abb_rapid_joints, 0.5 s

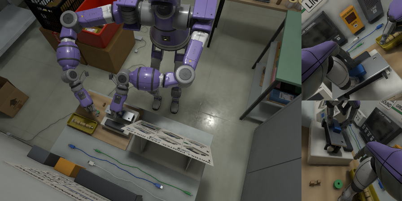R joints 114 74 -110 91 127 -32 -54, 520 -334 92, 10 10 -99, 71 69 14, 72, tips 15 -12 123, 15 106 124, 6 44 74, -10 40 66. L joints 100 -3 -87 83 34 -82 78, 527 -173 123, 7 -1 -100, -98 18 -7, 18, tips 16 -29 124, 24 -62 125, 5 -62 125, -10 -43 55. Torso joints 431. Base. Camera 887 151 1086, -43 -15 -89, -22 97 -6
T_ROB_R: MoveAbsJ [113.6,74.4,-110.2,90.9,127.3,-31.9,-54.2], vmax, fine, tool0;
T_ROB_R: g_MoveTo 71.7;
T_ROB_R: Set_thumb [15.2,-11.9,123.1];
T_ROB_R: Set_index [15.4,105.7,123.6];
T_ROB_R: Set_middle [6.1,43.8,74.2];
T_ROB_R: Set_ring [-10.3,40.4,66.1];
T_ROB_L: MoveAbsJ [99.9,-2.8,-87.2,83.2,33.9,-81.5,77.5], vmax, fine, tool0;
T_ROB_L: g_MoveTo 18.3;
T_ROB_L: Set_thumb [15.5,-28.8,123.5];
T_ROB_L: Set_index [23.9,-62.2,125.2];
T_ROB_L: Set_middle [5.1,-61.9,125.2];
T_ROB_L: Set_ring [-9.9,-43.1,55.2];
Set_torso [431.2];
Set_base [0.0,0.0,0.0];

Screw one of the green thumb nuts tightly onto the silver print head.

T_ROB_R: g_MoveTo 71.6;
T_ROB_R: Set_thumb [15.3,-11.2,123.2];
T_ROB_R: Set_index [15.5,105.7,123.4];
T_ROB_R: Set_middle [5.8,43.1,74.8];
T_ROB_R: Set_ring [-10.3,40.4,66.2];
T_ROB_L: MoveAbsJ [98.7,-2.9,-87.9,82.4,32.7,-80.4,77.8], vmax, fine, tool0;
T_ROB_L: g_MoveTo 3.7;
T_ROB_L: Set_thumb [18.4,-53.8,114.5];
T_ROB_L: Set_index [21.6,-49.8,120.4];
T_ROB_L: Set_middle [4.9,-49.9,120.1];
T_ROB_L: Set_ring [-9.9,-43.2,55.2];
